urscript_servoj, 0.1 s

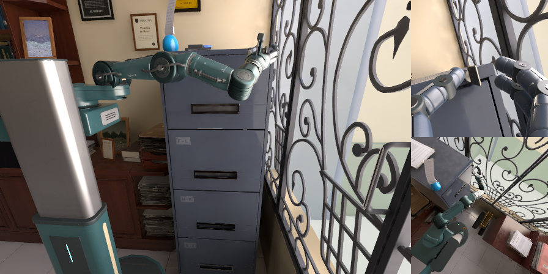R joints 83 24 76 34 120 89 -10, 123 -680 1422, 78 -42 47, -36 -91 -22, 27, tips 0 -21 122, 10 20 123, -10 20 123. Torso joints 927. Camera -601 -536 1357, 94 9 -33, 9 -100 -2
servoj([1.4432, 0.4108, 1.3349, 0.6002, 2.0962, 1.5614, -0.1746])
rq_move(190)
set_thumb([0.000, -0.021, 0.122])
set_index([0.010, 0.020, 0.123])
set_middle([-0.010, 0.020, 0.123])
set_torso([0.927])

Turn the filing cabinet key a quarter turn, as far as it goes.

servoj([1.4127, 0.4157, 1.3323, 0.6132, 2.1057, 1.5461, -0.1954])
rq_move(211)
set_thumb([0.000, -0.017, 0.122])
set_index([0.010, 0.016, 0.123])
set_middle([-0.010, 0.016, 0.123])
